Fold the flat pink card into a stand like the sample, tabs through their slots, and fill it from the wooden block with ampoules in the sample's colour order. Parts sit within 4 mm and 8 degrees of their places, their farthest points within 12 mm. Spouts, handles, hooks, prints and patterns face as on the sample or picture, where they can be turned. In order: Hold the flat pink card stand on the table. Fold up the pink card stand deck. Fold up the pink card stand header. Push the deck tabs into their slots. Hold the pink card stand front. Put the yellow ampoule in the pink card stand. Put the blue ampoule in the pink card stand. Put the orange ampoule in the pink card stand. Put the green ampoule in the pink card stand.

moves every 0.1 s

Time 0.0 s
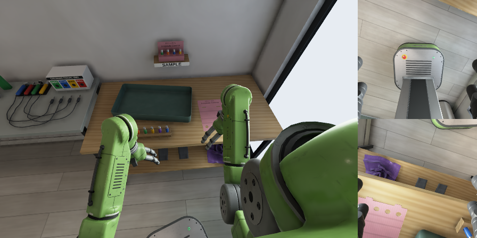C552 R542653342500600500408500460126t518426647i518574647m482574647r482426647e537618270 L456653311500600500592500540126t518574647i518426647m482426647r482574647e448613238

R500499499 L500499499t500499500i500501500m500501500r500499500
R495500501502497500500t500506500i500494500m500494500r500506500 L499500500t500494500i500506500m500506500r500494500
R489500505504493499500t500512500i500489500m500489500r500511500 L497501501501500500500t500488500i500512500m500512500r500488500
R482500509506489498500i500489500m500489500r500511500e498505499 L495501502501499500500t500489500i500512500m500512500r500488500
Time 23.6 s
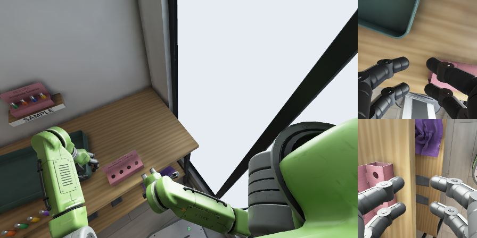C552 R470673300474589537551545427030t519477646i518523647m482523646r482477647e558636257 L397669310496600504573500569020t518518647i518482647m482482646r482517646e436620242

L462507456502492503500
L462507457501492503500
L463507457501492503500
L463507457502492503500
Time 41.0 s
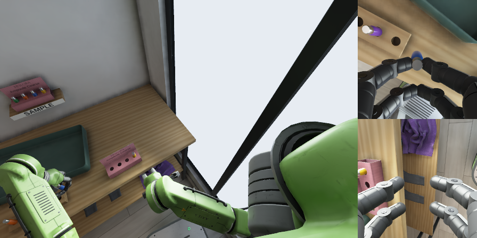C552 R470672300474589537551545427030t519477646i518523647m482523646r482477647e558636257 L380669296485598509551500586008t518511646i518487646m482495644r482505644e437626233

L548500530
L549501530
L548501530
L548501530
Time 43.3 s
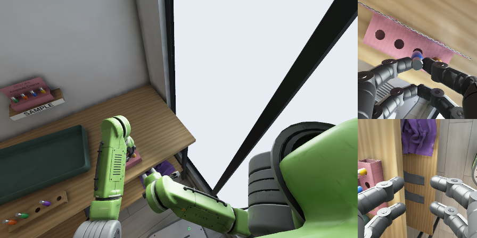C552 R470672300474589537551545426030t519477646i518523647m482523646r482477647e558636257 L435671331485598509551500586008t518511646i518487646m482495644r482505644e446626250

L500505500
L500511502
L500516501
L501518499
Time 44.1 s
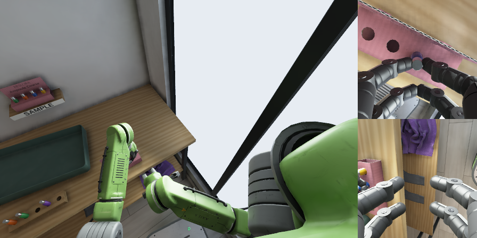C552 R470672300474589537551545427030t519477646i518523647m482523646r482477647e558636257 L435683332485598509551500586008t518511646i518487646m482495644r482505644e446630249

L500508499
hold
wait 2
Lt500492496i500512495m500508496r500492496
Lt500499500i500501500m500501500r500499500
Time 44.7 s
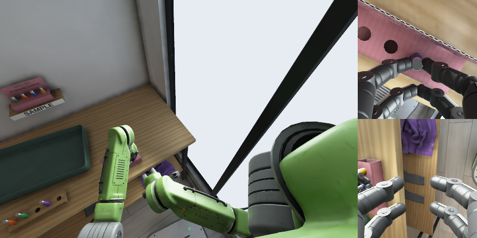C552 R470672300474589537551545426030t519477646i518523647m482523646r482477647e557636257 L435685332485598509551500586008t518511646i518487646m482495644r482506644e446631249

Lt500501500i500499500m500499500r500501500
Lt500502500i500499500m500499500r500501500
Lt500502500i500498500m500498500r500502500
Lt500503500i500498500m500498500r500502500
Lt500503500i500496500m500497500r500503500
Lt500503500i500498500m500495501r500505501
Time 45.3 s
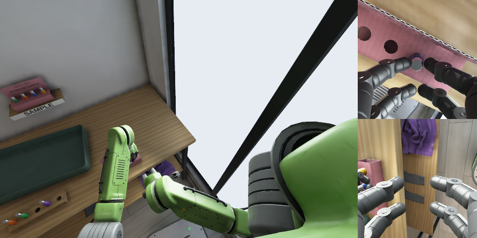C552 R470672300474589537551545426030t519477646i518523647m482523646r482477647e558636257 L435685331485598509551500586016t518516647i518484647m482491644r482509644e446631249

Lm500493501r500507501
Lm500493502r500506502
L500493499r500505501
L500482498m500497501r500503501
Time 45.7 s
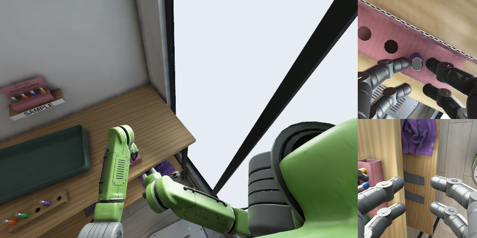C552 R470672300474589537551545426030t519477646i518523647m482523646r482477647e558636257 L435684332485598509551500586019t518517647i518482647m482484646r482516646e446630249

L497469496
L490459492
L479460486m500499500
L468471478r500501500
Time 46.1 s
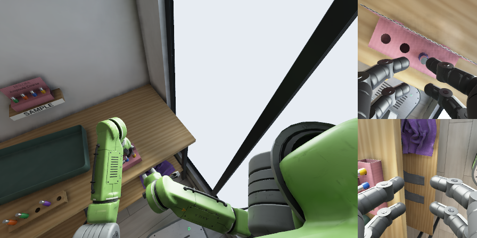C552 R470672300474589537551545426030t519477646i518523647m482523646r482477647e557636256 L430669328485598510551499586019t518517647i518482647m482483646r482517646e445626248

L459485473
L455497471
L454503470
L454505469
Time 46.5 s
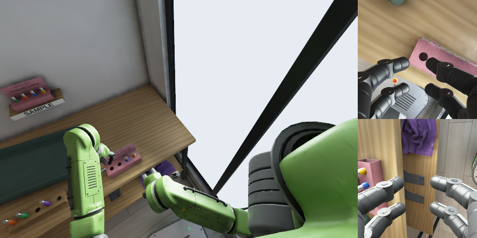C552 R470672300474589537551545427030t519477646i518523647m482523646r482477647e558636257 L412666317486599509551499586019t518517647i518482647m482482646r482518646e442626240

L455505469
L454505470
L455505470
L455505470
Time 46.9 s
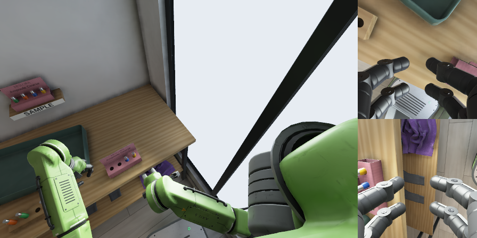C552 R470672300474589537551545427030t519477646i518523647m482523646r482477647e558636257 L392669304486599509551499586019t518517647i518482647m482482646r482518646e440626234

L455505470
L455505470
L454505470
L455504470
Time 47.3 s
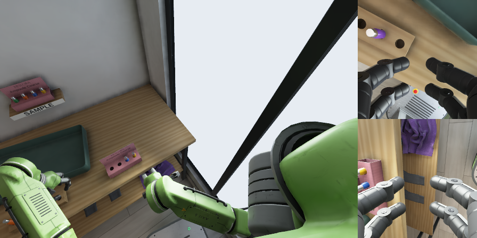C552 R470672300474589537551545427030t519477646i518523647m482523646r482477647e558636257 L373671291486599509552499586019t518517647i518482647m482482646r482518646e436627234

L455504470
L455505470
L455505470
L455504470
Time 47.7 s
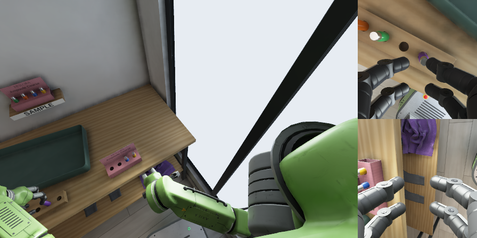C552 R470672300474589537551545427030t519477646i518523647m482523646r482477647e558636257 L353674278486599509552499586019t518517647i518482647m482482646r482518646e427626234

L456504471
L457504471
L464505476
L476507484
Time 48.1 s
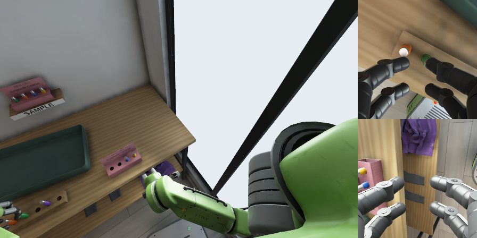C552 R470672300474589537551545427030t519477646i518523647m482523646r482477647e558636257 L336675268486599509551499586019t518517647i518482647m482482646r482518646e415624235

L488507491
hold
L500499499
L501498500500500500500
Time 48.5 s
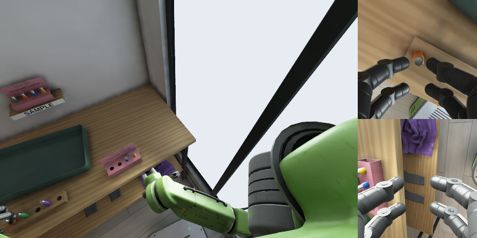C552 R470672300474589537551545427030t519477646i518523647m482523646r482477647e558636257 L331678265485599509551500586019t518517647i518482647m482482646r482518646e413624234

hold
hold
hold
hold
L503499500
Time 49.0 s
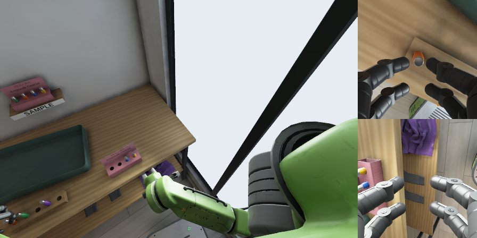C552 R470672300474589537551545427030t519477646i518523647m482523646r482477647e558636257 L331678265486599509551500586019t518517647i518482647m482482646r482518646e413624234

hold
hold
hold
L501509499
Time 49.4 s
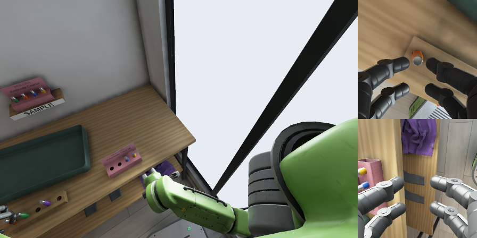C552 R470672300474589537551545427030t519477646i518523647m482523646r482477647e558636257 L332678265486599509551500586019t518517647i518482647m482482646r482518646e413624234

L501519499500500501500t500497500i500503500m500502500r500498500
L501515500t500495500i500505500m500504500r500496500
L501505500t500495500r500496500
Lt500495500i500505500m500504500r500495500
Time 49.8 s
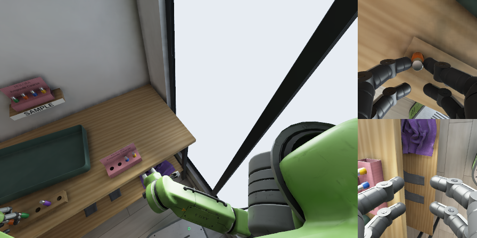C552 R470672300474589537551545427030t519477646i518523647m482523646r482477647e558636257 L331684265485598509551500586012t518513647i518486647m482485646r482515646e414626234

L502500499t500499500i500501500m500504500r500495500
Lm500504500
Lt500496499i500506498m500503499r500497499
Lt500489496i500515494m500511495r500489495
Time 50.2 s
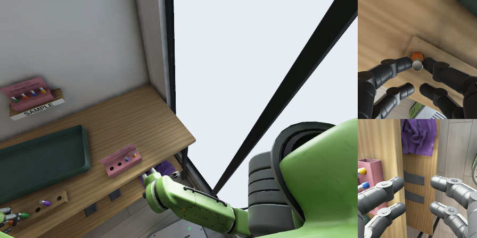C552 R470672300474589537551545427030t519477646i518523647m482523646r482477647e558636257 L331684265485598509551500586011t518513647i518486647m482489646r482511646e414626234

Lt500484493i500523490m500518491r500482491
L501492500t500483492i500524488m500518491r500482490
L501480499t500483492i500525488r500484492
L504466501i500524488
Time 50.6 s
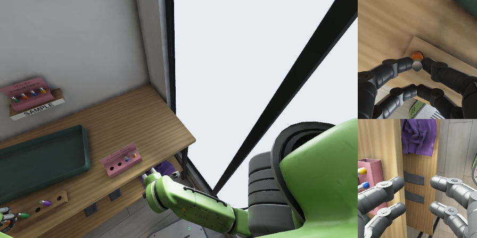C552 R470672300474589537551545427030t519477646i518523647m482523646r482477647e558636257 L332682265485598509551500586008t518511647i518488647m482494644r482505644e414625234

L510456504
L522459511
L536471518
L547485523
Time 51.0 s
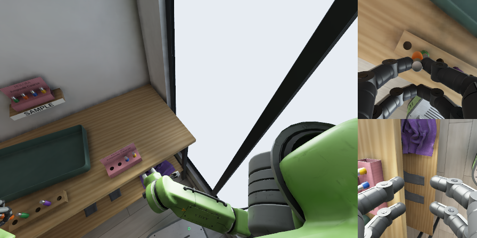C552 R470672300475589537551545427030t519477646i518523647m482523646r482477647e558636257 L340665269484598509551500586007t518511647i518488647m482494644r482505644e419622235

L551494526
L553499527
L553500527
L553500527
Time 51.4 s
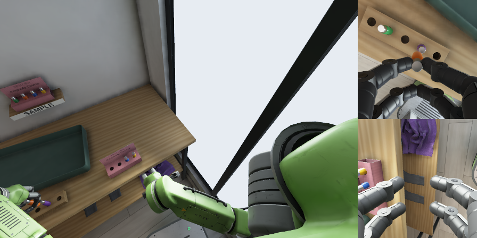C552 R470672300474589537551545427030t519477646i518523647m482523646r482477647e558636257 L362664280484598509551501586007t518511647i518488647m482494644r482505644e432624233

L552500527
L552500526
L553501526
L552501527
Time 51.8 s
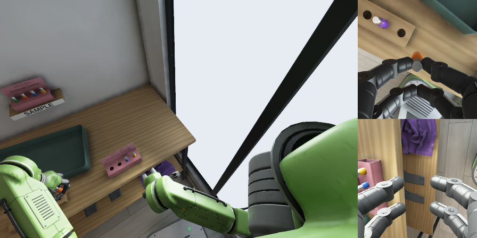C552 R470672300474589537551545427030t519477646i518523647m482523646r482477647e558636257 L384664292484598509551501586007t518511647i518488647m482494644r482505644e441625230

L552500527
L551500528
L549500530
L547500534
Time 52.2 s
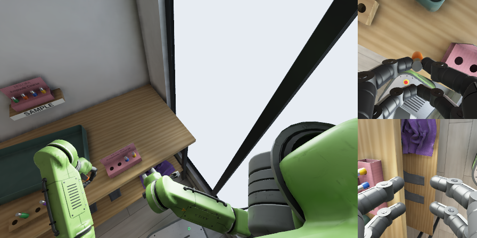C552 R470672300474589537551545427030t519477646i518523647m482523646r482477647e558636257 L405664304484598509551501586007t518511647i518488647m482494644r482505644e443626231

L544501538
L540503539
L536505538
L528510531
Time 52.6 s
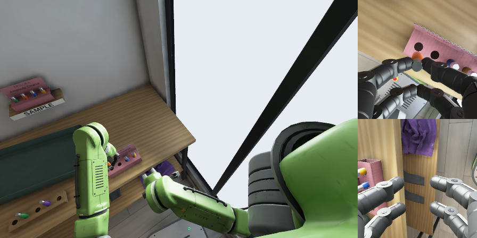C552 R470672300474589537551545427030t519477646i518523647m482523646r482477647e558636257 L421665318484598508551501586007t518511647i518488647m482494644r482505644e444626242

L516516518
L507515507
L502508501
hold
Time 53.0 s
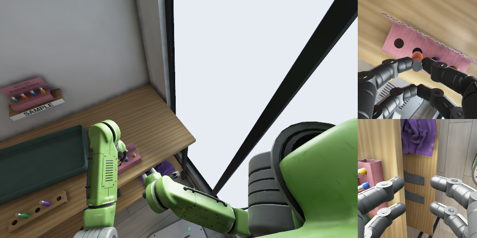C552 R470672300474589537551545426030t519477646i518523647m482523646r482477647e558636256 L427671325485598508551501586007t518511647i518488647m482494644r482505644e444628245

L499499499501500500500
hold
hold
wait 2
L500500498
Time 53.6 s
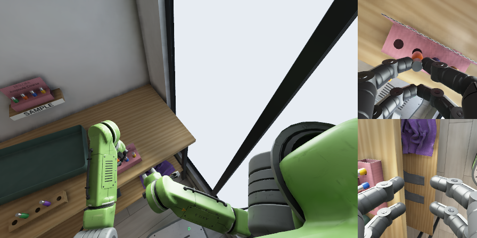C552 R470672300474589537551545426030t519477646i518523647m482523646r482477647e558636257 L427671326485598509551500586007t518511647i518488647m482494644r482505644e444628245

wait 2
L500499499
hold
L500500499
L499505500
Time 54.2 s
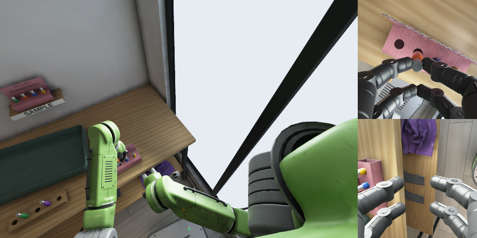C552 R470672300474589537551545427030t519477646i518523647m482523646r482477647e558636257 L427671325485598509551500586007t518511647i518488647m482494644r482505644e444628245

L498510502
L499514501
L500517500
L500519499
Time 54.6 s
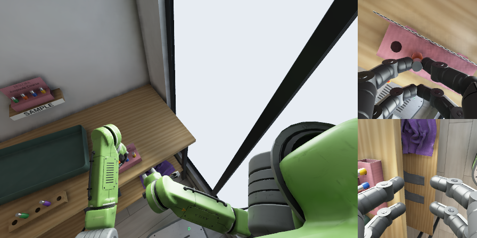C552 R470672300474589537551545426030t519477646i518523647m482523646r482477647e558636257 L426677326485598509551500586007t518511647i518488647m482494644r482505644e444630245

L501518499
L501517498
L500514498
L500508499
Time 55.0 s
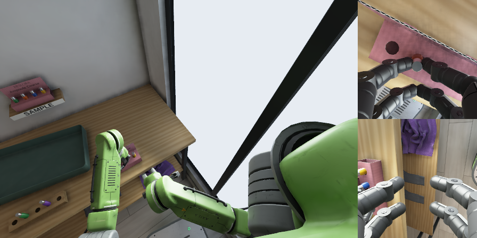C552 R470672300474589537551545427030t519477646i518523647m482523646r482477647e558636257 L426685326485598509551500586007t518511647i518488647m482494644r482505644e444632244

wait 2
Lt500487494i500518492m500512494r500488494
Lt500496498i500507498m500504498r500496498
Lt500501500i500499500m500499500r500501500
Lt500501500i500499500m500499500r500501500
Lt500501500i500498500m500498500r500502500
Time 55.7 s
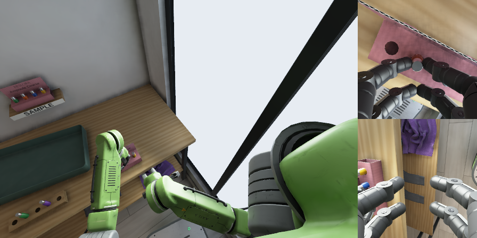C552 R470672300474589537551545427030t519477646i518523647m482523646r482477647e558636257 L426685326485598509551500586011t518513647i518486647m482493644r482507644e444632244

Lt500502500i500498500m500498500r500502500
Lt500505500i500495500m500495501r500506501
Lm500493502r500507502
Li500498500m500493502r500507502
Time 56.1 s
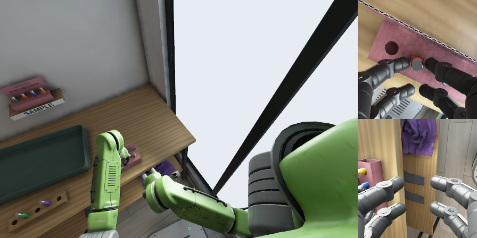C552 R470672300474589537551545427030t519477646i518523647m482523646r482477647e558636257 L426685326485598509551500586019t518517647i518482647m482489645r482511645e444632244

Lm500494502r500506502
L500497499r500504501
L500487499
L499475498
